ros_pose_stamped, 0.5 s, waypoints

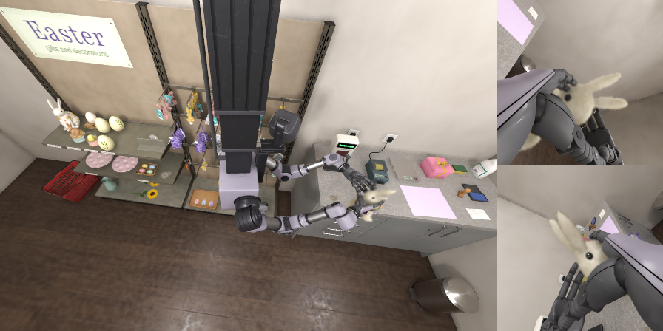R 684 -72 303, 33 94 10, 93 -30 -24, 96, tips 14 -4 124, 30 143 97, 5 154 102, -20 146 96, -44 122 86. L 688 -41 299, -11 -99 9, -96 13 23, 96, tips 15 12 123, 28 -120 114, 5 -127 121, -15 -92 121, -42 -114 94. Base. Camera -21 -545 1194, 8 60 -80, 100 -6 5
right_pose: {position: {x: 0.6845, y: -0.0721, z: 0.3032}, orientation: {x: -0.589, y: -0.320, z: -0.549, w: 0.499}}
right_gripper: {position: 0.0960}
right_thumb: {thumb_x: 0.0140, thumb_y: -0.0038, thumb_z: 0.1244}
right_index: {index_x: 0.0303, index_y: 0.1429, index_z: 0.0970}
right_middle: {middle_x: 0.0050, middle_y: 0.1538, middle_z: 0.1015}
right_ring: {ring_x: -0.0203, ring_y: 0.1463, ring_z: 0.0961}
right_little: {little_x: -0.0442, little_y: 0.1219, little_z: 0.0855}
left_pose: {position: {x: 0.6879, y: -0.0405, z: 0.2987}, orientation: {x: 0.506, y: -0.447, z: 0.423, w: 0.604}}
left_gripper: {position: 0.0960}
left_thumb: {thumb_x: 0.0151, thumb_y: 0.0122, thumb_z: 0.1229}
left_index: {index_x: 0.0276, index_y: -0.1196, index_z: 0.1139}
left_middle: {middle_x: 0.0050, middle_y: -0.1266, middle_z: 0.1214}
left_ring: {ring_x: -0.0149, ring_y: -0.0925, ring_z: 0.1205}
left_little: {little_x: -0.0425, little_y: -0.1143, little_z: 0.0941}
base: {forward: 0.0000, left: 0.0000, turn_left: 0.000}

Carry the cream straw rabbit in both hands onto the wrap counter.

right_pose: {position: {x: 0.6850, y: -0.0702, z: 0.3048}, orientation: {x: -0.585, y: -0.322, z: -0.550, w: 0.502}}
right_thumb: {thumb_x: 0.0140, thumb_y: -0.0035, thumb_z: 0.1245}
right_index: {index_x: 0.0312, index_y: 0.1432, index_z: 0.0976}
right_middle: {middle_x: 0.0050, middle_y: 0.1536, middle_z: 0.1021}
right_ring: {ring_x: -0.0204, ring_y: 0.1447, ring_z: 0.0981}
right_little: {little_x: -0.0454, little_y: 0.1218, little_z: 0.0855}
left_pose: {position: {x: 0.6881, y: -0.0419, z: 0.2987}, orientation: {x: 0.502, y: -0.448, z: 0.421, w: 0.608}}
left_thumb: {thumb_x: 0.0150, thumb_y: 0.0119, thumb_z: 0.1231}
left_index: {index_x: 0.0273, index_y: -0.1189, index_z: 0.1147}
left_middle: {middle_x: 0.0050, middle_y: -0.1229, middle_z: 0.1232}
left_ring: {ring_x: -0.0143, ring_y: -0.0898, ring_z: 0.1225}
left_little: {little_x: -0.0429, little_y: -0.1148, little_z: 0.0932}
base: {forward: 0.0233, left: -0.0030, turn_left: 0.004}
